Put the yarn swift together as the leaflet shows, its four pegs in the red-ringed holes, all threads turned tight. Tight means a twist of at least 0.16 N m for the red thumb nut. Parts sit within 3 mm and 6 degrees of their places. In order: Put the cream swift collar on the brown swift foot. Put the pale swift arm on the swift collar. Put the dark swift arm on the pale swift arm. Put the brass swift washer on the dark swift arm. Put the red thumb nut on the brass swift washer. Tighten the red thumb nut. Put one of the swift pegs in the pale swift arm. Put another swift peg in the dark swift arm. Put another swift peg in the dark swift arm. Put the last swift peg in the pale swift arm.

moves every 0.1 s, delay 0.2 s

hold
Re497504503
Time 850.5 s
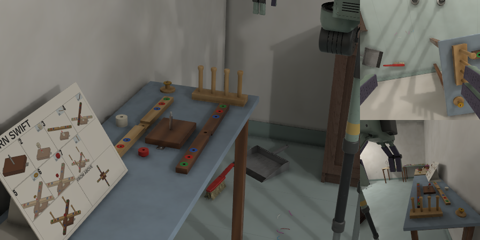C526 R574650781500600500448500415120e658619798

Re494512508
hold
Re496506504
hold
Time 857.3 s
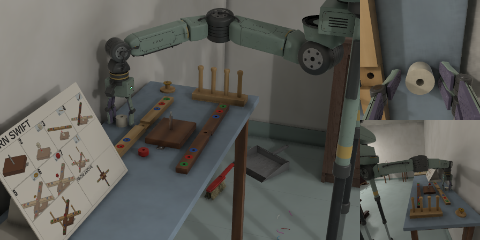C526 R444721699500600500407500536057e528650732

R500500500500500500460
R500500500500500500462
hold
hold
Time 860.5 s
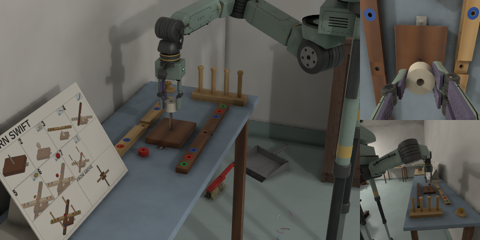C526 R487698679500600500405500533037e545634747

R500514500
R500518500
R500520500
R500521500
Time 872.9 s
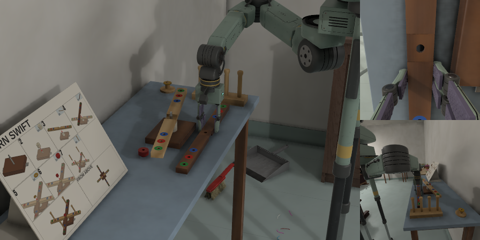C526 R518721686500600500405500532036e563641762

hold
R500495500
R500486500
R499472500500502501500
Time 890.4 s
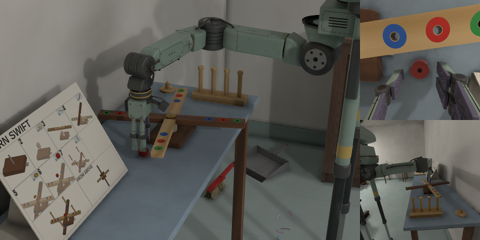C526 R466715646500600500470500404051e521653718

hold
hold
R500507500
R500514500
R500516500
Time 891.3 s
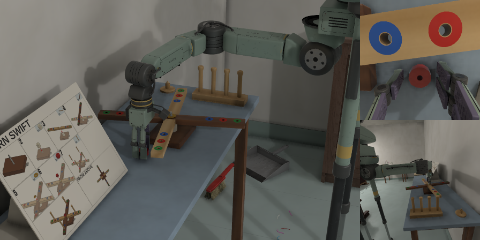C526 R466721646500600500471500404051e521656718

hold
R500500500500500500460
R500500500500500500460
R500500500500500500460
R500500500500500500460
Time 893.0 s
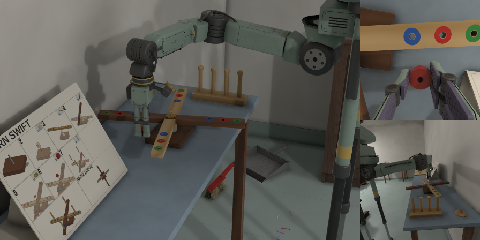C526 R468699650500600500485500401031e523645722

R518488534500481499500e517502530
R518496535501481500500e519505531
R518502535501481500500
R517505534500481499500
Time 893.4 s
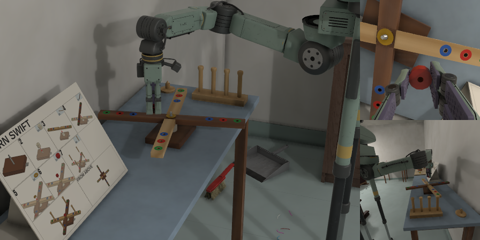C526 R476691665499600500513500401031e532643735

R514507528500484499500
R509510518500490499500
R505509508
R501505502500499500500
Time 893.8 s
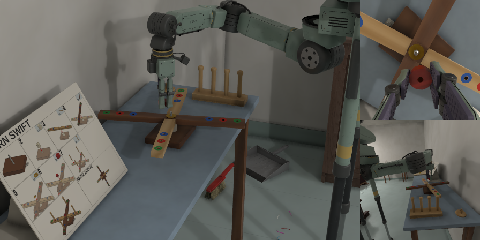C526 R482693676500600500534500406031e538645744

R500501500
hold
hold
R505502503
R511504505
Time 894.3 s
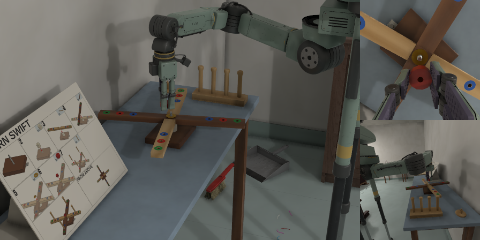C526 R483695677500600500536500407031e540647746

R511505505
R508506504
R504507502
R501508500
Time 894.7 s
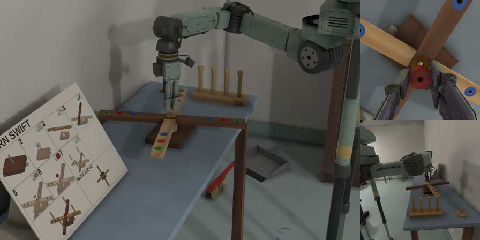C526 R486697679500600500536500407031e543648749

R500508500
R500509500
hold
R500502500
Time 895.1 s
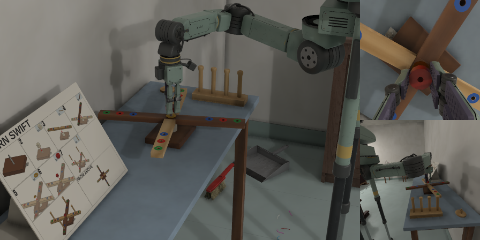C526 R487700679500600500536500407031e543650749

R500502500
R500504500
hold
R500501500500503500500
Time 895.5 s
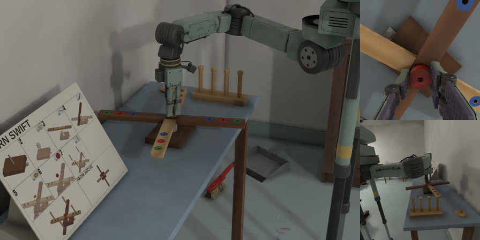C526 R487702679500600500536500407031e543650749

R500501500500522500500
R500501500500543500500
R500501500500552500500
R500501500500554500500
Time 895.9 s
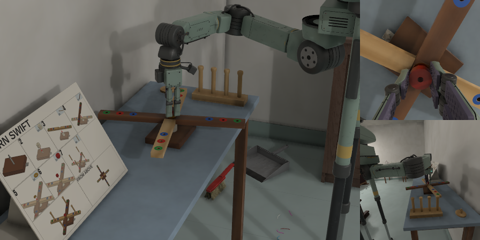C526 R487702679500600500523500403031e543650749

R500501500500555500500
R499501500500555500500
R499501500500554500500
R499501500500556500500
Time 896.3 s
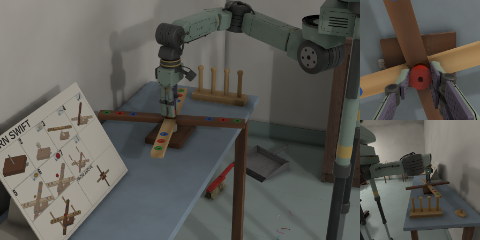C526 R487702679500600500439500421031e544646749

R499501500500555500500e501495500
R499501500500555500500
R499501501500554500500
R499501501500555500500
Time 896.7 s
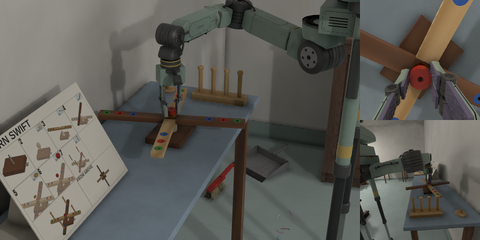C526 R487702679500600500400500490031e544643749

R499501501500555500500
R499501501500555500500
R499501501500555500500
R499501501500554500500
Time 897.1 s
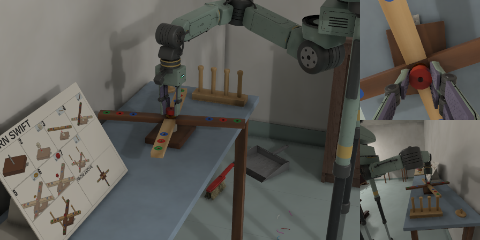C526 R487702679500600500425500566031e545639748

R500501501500555500500
R500501501500555500500e501492498
R500501501500554500500
R500501501500555500500
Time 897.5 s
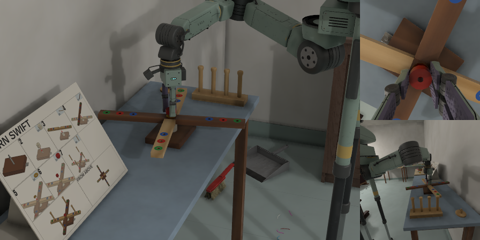C526 R487702679500600500496500600031e545634747

R500501501500555500500
R500501501500555500500
R500501501500555500500e500500500
R500501501500555500500e500505502
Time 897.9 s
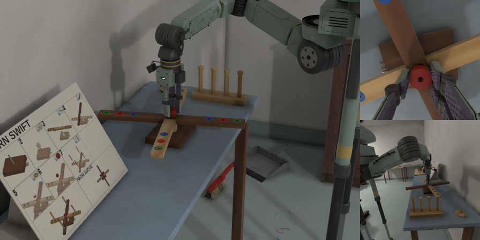C526 R487702679500600500570500571031e546629746

R501501501500554500500
R501501501500552500500
R501501500500542500500
R500501500500530500500
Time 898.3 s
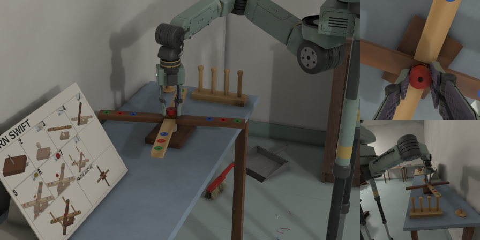C526 R487702679500600500600500499031e546627745

R500501500500515500500
R500501500500505500500
hold
hold
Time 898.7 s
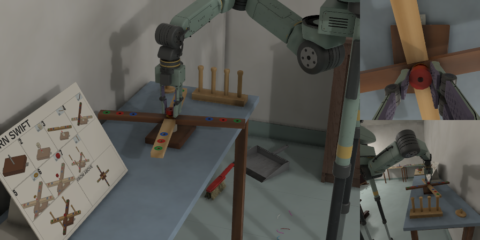C526 R487702679500600500593500462031e547625744

R500501500500500500511
hold
hold
hold
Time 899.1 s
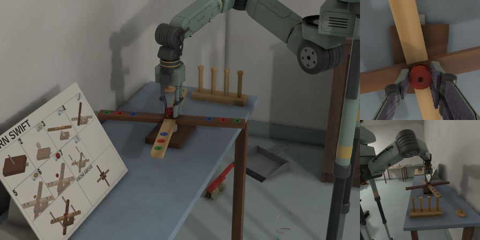C526 R487703679500600500592500462035e547625744

hold
hold
R500500500500488500500
R500499500500467500500
R500499500500452500500
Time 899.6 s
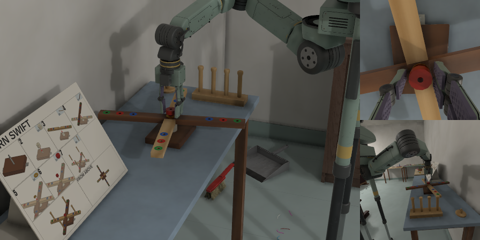C526 R487703679500600500593500464042e547625745

R500500500500446500500
R500500500500447500500
R500500500500447500500e497518505
R500500500500447500500
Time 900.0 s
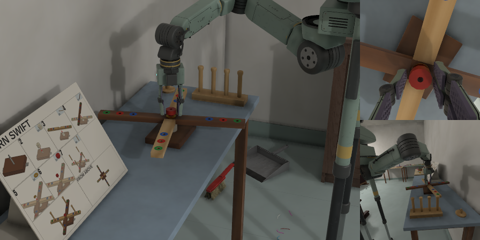C526 R487702679500600500597500523042e546629746

R500501500500446500500
R501500500500446500500
R500500500500447500500
R500500500500446500500
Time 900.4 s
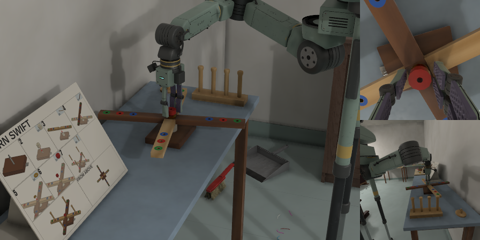C526 R487703679500600500543500590042e545637748

R500500500500448500500
R500500500500446500500
R500500500500446500500
R500500499500447500500
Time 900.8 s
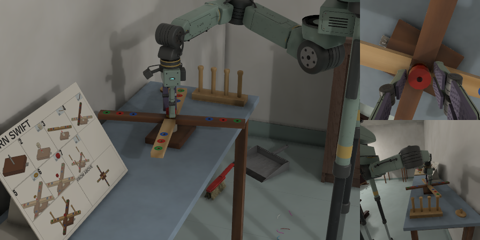C526 R487702679500600500466500594042e544641749

R500500500500447500500
R500500500500446500500
R500501500500446500500
R500500500500446500500
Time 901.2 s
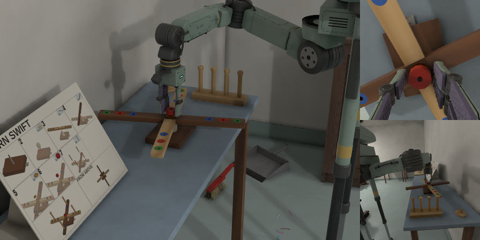C526 R487702679500600500409500541042e544644749

R500500500500448500500
R500500500500447500500
R500500500500446500500
R500500500500446500500
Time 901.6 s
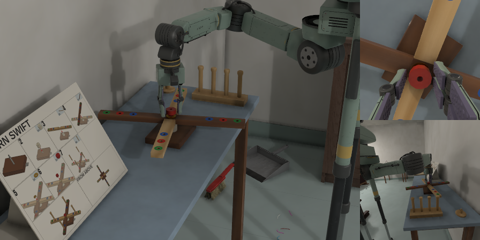C526 R487702679500600500404500473042e543647749

R500500500500446500500e499511501
R500500500500447500500
R500501500500447500500
R500501500500447500500
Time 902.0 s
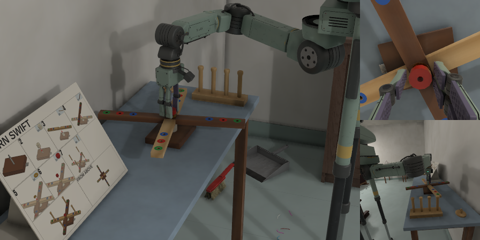C526 R487702679500600500461500408042e543651749

R500500500500447500500
R500499500500453500500
R500500500500465500500
R500500500500478500500
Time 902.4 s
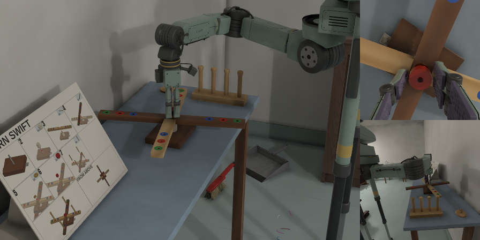C526 R487703679500600500530500405042e543652749

hold
R500500500500498500500
hold
R500500500500500500460
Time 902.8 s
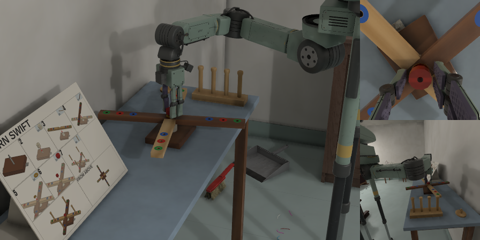C526 R487702679500600500561500421042e542653749

R500500500500501500460
R500500500500501500460
hold
hold
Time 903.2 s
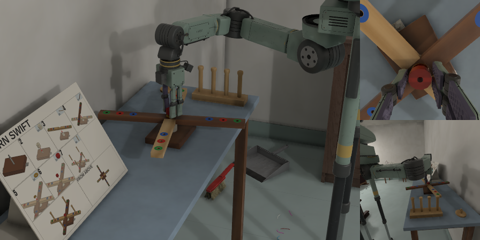C526 R487703679500600500561500421031e542653749

hold
R500500500500512500500
R500500500500533500500
R500500501500548500500
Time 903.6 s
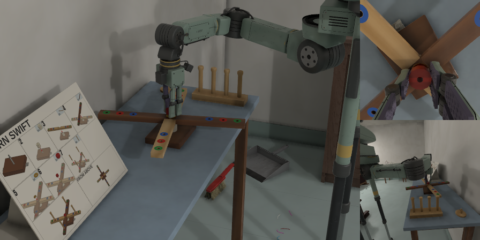C526 R487703679500600500559500419030e542653749

R500500501500552500500e501499501
R500500500500553500500
R500500500500554500500
R500500500500555500500
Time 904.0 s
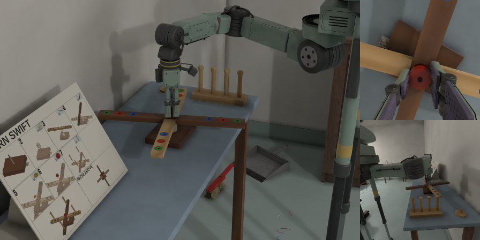C526 R487703679500600500494500400030e543651749

R500500501501554500500
R500500501501554500500
R500500501500554500500
R500500501500555500500
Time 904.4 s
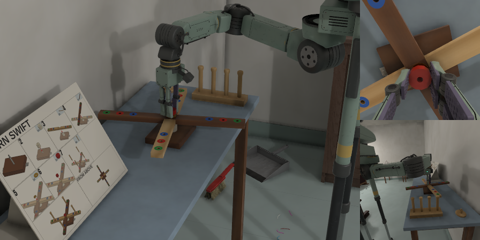C526 R487703679500600500424500435030e543648749

R500500501500554500500
R500500501500554500500
R500500501500553500500
R500500501500553500500
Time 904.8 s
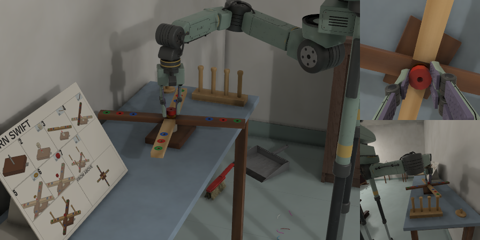C526 R487703679500600500401500511030e544645749

R500500501500554499500
R500500501500554499500e501494499
R500500501500555500500
R500500501500554500500
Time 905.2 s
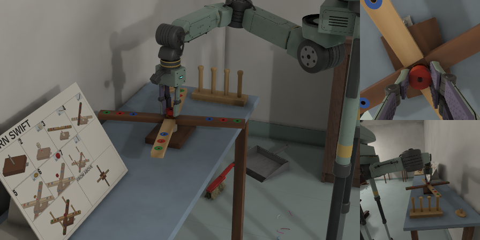C526 R487703679500600500438500579030e544642749

R500500501500554500500
R500500500500554500500
R500500500500555500500
R500500500500554500500
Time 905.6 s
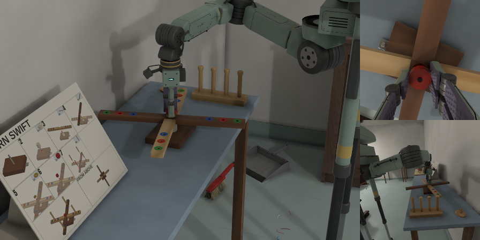C526 R487703679500600500514500599030e545637748

R500500501500555500500e501492498
R500500501500554500500
R500500500500554500500
R500500500500554500500
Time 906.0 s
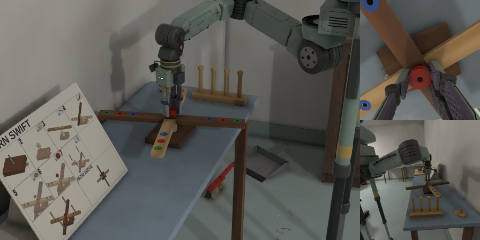C526 R487703679500600500581500559030e545633747

R500500500500554500500
R500500500500548500500
R500500500500535500500
R500500500500521500500
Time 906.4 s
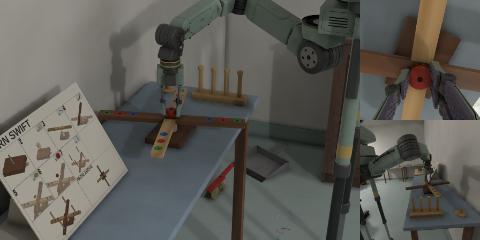C526 R487703679500600500599500483030e546627745

R500500500500510500500
hold
hold
R500500500500500500511
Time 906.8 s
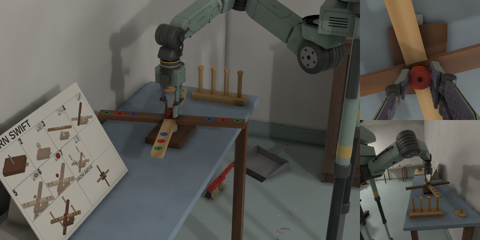C526 R487703679500600500591500458030e546625745

hold
hold
hold
R500500500500496500500
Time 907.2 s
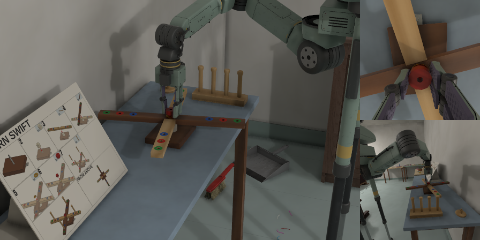C526 R487703679500600500590500457038e547625745

R500500500500477500500
R500500500500458500500
R500500501500449500500
R500500500500447500500e498517506
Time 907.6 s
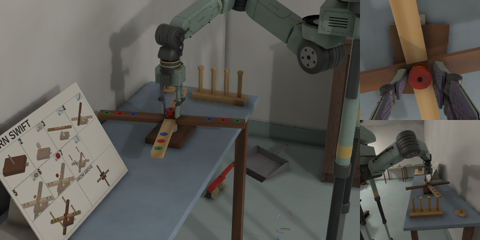C526 R487703679500600500598500479041e546628745

R500500500500447500500
R500500499500446500500
R500500500500446500500
R500500500500447500500
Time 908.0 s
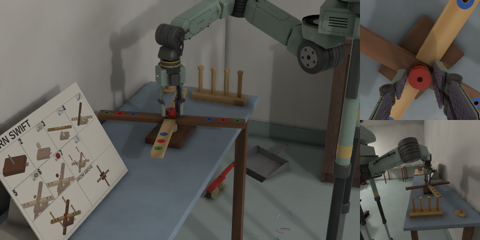C526 R487703679500600500589500545041e546633747

R500500500500447500500
R500501500500446500500
R500500500500447500500
R500500500500446500500
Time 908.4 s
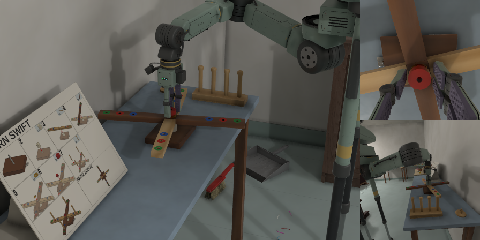C526 R487703679500600500529500596041e545637748

R500500500500446500500
R500500500500446500500
R500500500500446500500
R500500500500447500500e498513501
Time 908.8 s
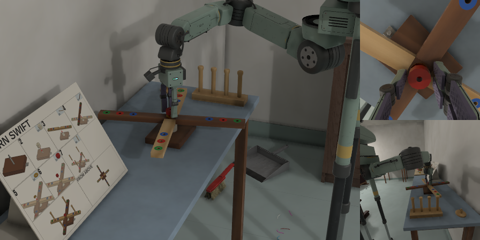C526 R487703679500600500443500582041e544642749

R500500500500446500500
R500500500500446500500
R500500500500446500500
R500501500500447500500
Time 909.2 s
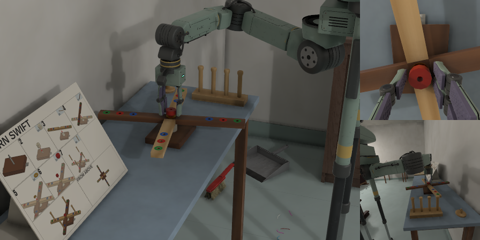C526 R487703679500600500401500517041e544647749

R500500500500448500500
R500500500500447500500
R500500500500447500500
R500500500500446500500
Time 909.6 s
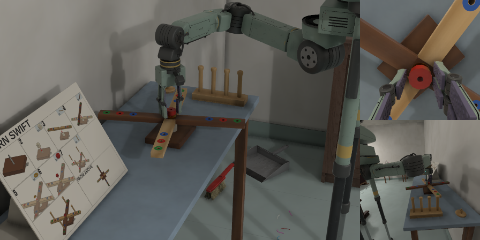C526 R487703679500600500414500450041e543649749

R500500500500447500500
R500500500500446500500
R500500500500447500500
R500500500500449500500
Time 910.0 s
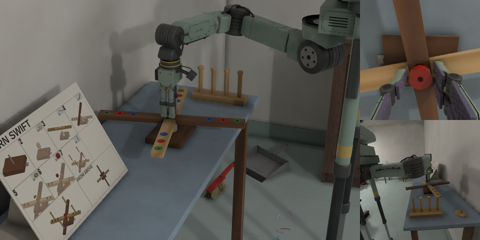C526 R487703679500600500485500401041e543651749

R500500500500458500500
R500500500500471500500
R500500500500485500500
hold
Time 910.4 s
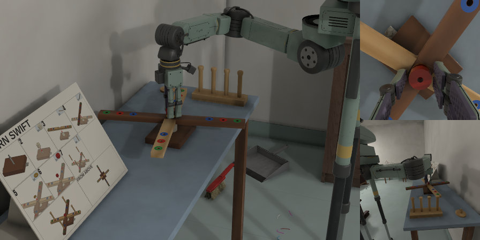C526 R487703679500600500550500413041e543652749

R500500500500499500500
R500500500500500500460
R500500500500500500460
R500500500500500500460
